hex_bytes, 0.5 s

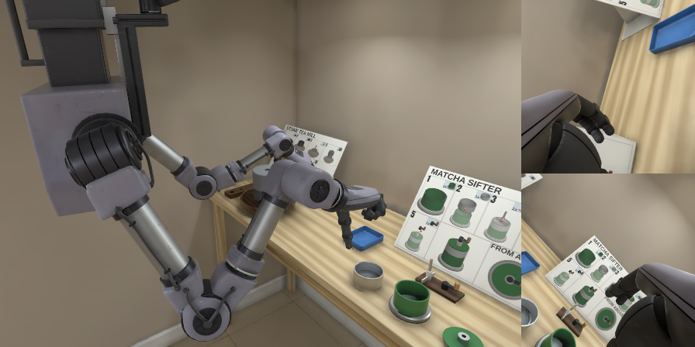R 220 400 682, 39 92 9, 70 -36 61, 96, tips 15 -11 123, 26 104 125, 5 104 125, -11 40 66, -27 38 60. L 145 528 1288, 0 93 37, -100 -2 4, 64, tips 18 -4 124, 24 -83 125, 5 -83 126, -11 -40 66, -27 -37 59. Base. Camera 688, -1 36 93, 100 3 0

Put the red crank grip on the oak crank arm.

80080080080080080000080080080080080080080080080080080080080080080079B8567A37EC8017CC6A17F07BB7FB8018187F8800818800800800800800800800800800800
